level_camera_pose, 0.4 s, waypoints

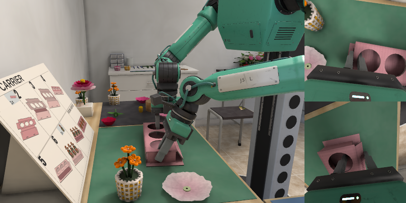R 51 326 788, 0 100 0, 100 0 4, 51. L 19 323 603, -47 88 -4, -7 1 100, 12. Base. Camera 346, 0 27 96, 100 0 0
R513581447500600500600500504051 L505581401453588496493501600012 B500500500

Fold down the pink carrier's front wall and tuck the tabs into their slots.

R513582447503600500600497504011 L505582401453588496494502600000
